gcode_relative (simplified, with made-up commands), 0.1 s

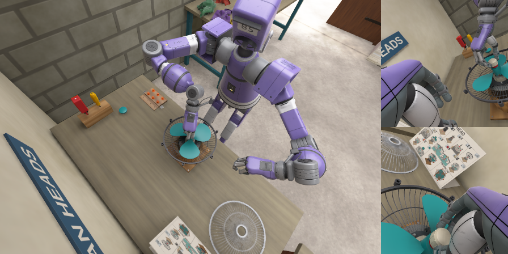R 399 31 223, 0 0 -100, 83 57 0, 21, tips 14 28 124, 24 65 125, 6 64 125, -10 42 56. L 420 322 350, 15 -26 -95, -47 83 -31, 28, tips 15 -25 124, 24 -69 125, 6 -68 125, -10 -40 66. Base. Camera 760 291 1040, -41 -30 -86, -70 71 8

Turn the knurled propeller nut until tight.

T1 G91 G1 X-0.3 Y0.0 Z0.0 A0.0 B0.2 C-10.4 S6.4
T2 G91 G1 X0.0 Y0.0 Z0.0 A0.0 B0.0 C0.0 S28.4
